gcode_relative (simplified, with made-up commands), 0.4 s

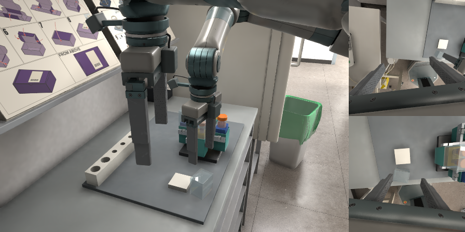R 562 -32 1042, 0 -1 -100, -45 -89 1, 80. L 635 205 1230, 0 0 -100, 0 -100 0, 128. Base. Camera 523 620 1484, 15 -88 -45, -99 -16 -2

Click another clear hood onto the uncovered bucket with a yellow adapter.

T1 G91 G1 X-2.1 Y13.7 Z-26.2 A0.0 B0.0 C-1.2 S80.0
T2 G91 G1 X0.0 Y0.5 Z-0.1
